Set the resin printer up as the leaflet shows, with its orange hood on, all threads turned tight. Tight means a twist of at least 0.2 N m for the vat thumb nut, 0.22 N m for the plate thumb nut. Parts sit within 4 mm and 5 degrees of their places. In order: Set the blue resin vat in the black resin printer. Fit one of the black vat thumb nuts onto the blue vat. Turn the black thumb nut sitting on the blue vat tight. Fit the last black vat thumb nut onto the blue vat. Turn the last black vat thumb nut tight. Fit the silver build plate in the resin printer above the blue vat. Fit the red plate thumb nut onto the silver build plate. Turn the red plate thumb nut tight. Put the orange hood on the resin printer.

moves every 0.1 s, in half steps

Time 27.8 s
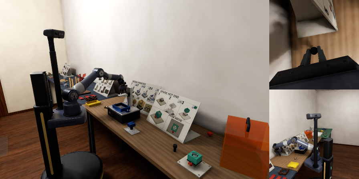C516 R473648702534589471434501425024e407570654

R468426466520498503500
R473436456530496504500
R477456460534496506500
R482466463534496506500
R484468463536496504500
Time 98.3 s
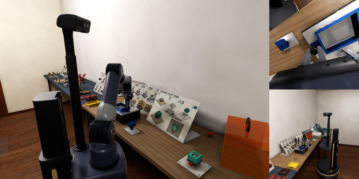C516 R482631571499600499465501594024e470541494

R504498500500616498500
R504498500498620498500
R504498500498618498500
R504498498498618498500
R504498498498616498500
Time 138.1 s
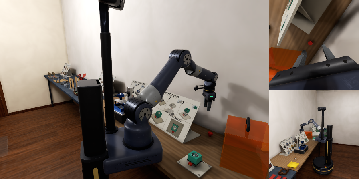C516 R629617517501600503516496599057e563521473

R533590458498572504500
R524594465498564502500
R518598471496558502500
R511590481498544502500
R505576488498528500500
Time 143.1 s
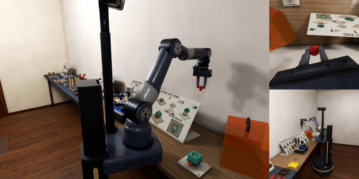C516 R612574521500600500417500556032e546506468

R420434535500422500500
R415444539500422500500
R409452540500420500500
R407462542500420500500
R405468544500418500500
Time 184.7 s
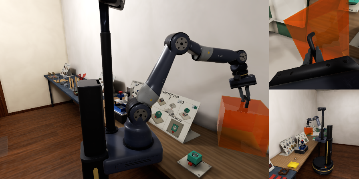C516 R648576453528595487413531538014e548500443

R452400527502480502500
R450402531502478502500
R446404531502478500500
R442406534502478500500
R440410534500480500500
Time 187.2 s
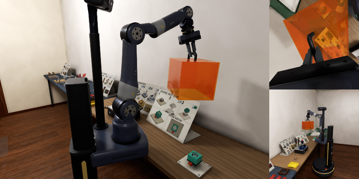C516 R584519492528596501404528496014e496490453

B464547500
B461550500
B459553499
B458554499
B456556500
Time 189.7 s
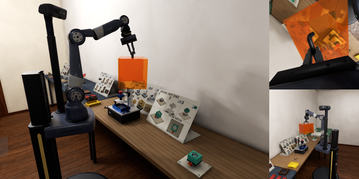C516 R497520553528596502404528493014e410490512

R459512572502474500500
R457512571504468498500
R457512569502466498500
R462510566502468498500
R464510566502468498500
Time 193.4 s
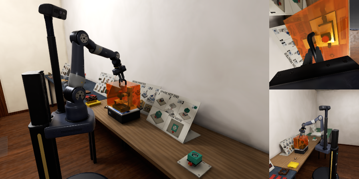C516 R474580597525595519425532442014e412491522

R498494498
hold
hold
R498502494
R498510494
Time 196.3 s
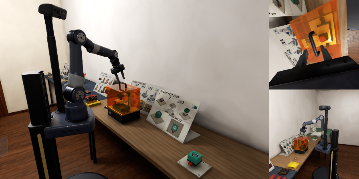C516 R470575593525595520425532442050e408490517

R461434453500500500520
R456442443
R454452439
R461466445
R471476458
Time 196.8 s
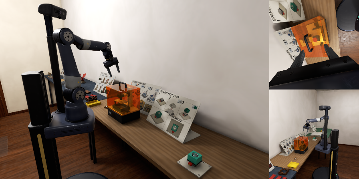C516 R459561579526595520425533442070e395489500

R483488477
hold
hold
hold
hold
hold
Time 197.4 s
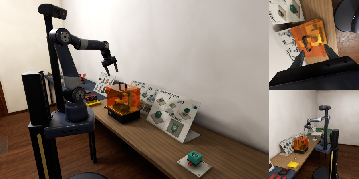C516 R457559576525595520425532442070e393490497

R502500500
hold
hold
hold
hold
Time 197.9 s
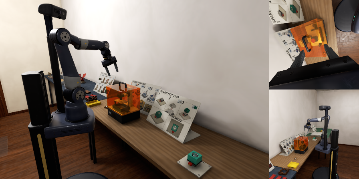C516 R457559577525595519425532442070e393490497

hold
hold
hold
hold
hold
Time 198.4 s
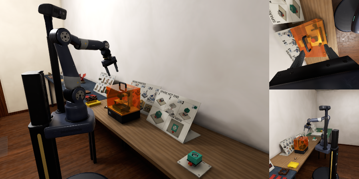C516 R457559577525595520425532442070e393490497

done
